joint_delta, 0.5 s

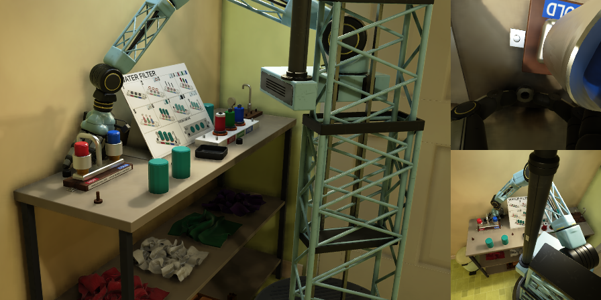R joints -59 64 29 87 -52 33 -28, 227 769 860, 5 16 -99, -81 59 5, 27, tips 0 -28 158, 30 117 164, 0 23 160, -30 115 165. Torso joints 636. Camera -1373 762 1400, 92 -25 -30, -25 -97 3

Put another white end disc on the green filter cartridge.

R505476502518502498502485t500506497i500485510m500490496r500489507
